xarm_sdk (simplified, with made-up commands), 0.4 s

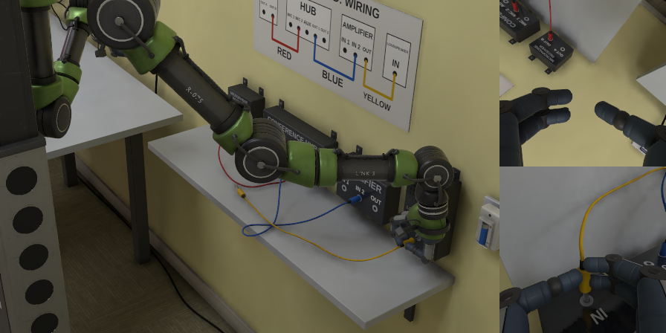R 580 -498 73, 5 52 -85, -3 85 52, 3, tips 0 -9 125, 12 9 129, -12 13 131. L 412 391 257, 72 -22 -66, -23 82 -53, 24, tips 0 22 129, 12 -20 131, -12 -20 131. Base. Camera -493 -1432 1070, 50 71 -50, 82 -57 1
right.set_servo_cartesian([580.0, -498.2, 72.7, 148.6, 3.1, 179.8])
right.set_gripper_position(18)
right.move_thumb(0.0, -8.8, 125.1)
right.move_index(11.5, 9.2, 129.3)
right.move_middle(-11.5, 12.7, 131.0)
left.set_servo_cartesian([412.1, 391.2, 256.8, -141.4, 32.6, -141.0])
left.set_gripper_position(164)
left.move_thumb(0.0, 21.5, 129.5)
left.move_index(11.5, -19.5, 130.7)
left.move_middle(-11.5, -20.2, 130.6)
base.move(0.0, 0.0, 0.0)

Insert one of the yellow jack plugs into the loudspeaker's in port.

right.set_servo_cartesian([587.9, -499.1, 75.2, 148.5, 6.7, 177.9])
right.set_gripper_position(0)
right.move_thumb(0.0, 10.1, 110.1)
right.move_index(11.5, -8.5, 117.0)
right.move_middle(-11.5, -7.9, 117.0)
left.set_servo_cartesian([412.6, 391.2, 256.7, -141.3, 32.6, -140.9])
left.move_thumb(0.0, 21.4, 129.4)
left.move_index(11.5, -19.7, 130.7)
left.move_middle(-11.5, -19.6, 130.4)
